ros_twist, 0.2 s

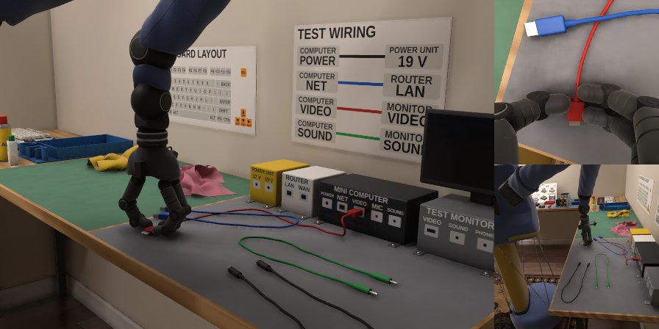R 487 -247 2, 0 0 -100, 1 -100 0, 10, tips 0 -18 157, 15 10 159, -15 18 159. Base. Camera -323 -850 345, 88 43 -20, 44 -90 1

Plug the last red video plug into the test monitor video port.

twist: {linear: {x: 0.004, y: 0.000, z: 0.014}, angular: {x: 0.00, y: 0.00, z: 0.00}}
gripper: {position: 0.000}
thumb: {thumb_x: 0.000, thumb_y: 0.010, thumb_z: -0.008}
index: {index_x: 0.000, index_y: -0.010, index_z: -0.006}
middle: {middle_x: 0.000, middle_y: -0.012, middle_z: -0.006}
cmd_vel: {linear: {x: 0.000, y: 0.000}, angular: {z: 0.00}}
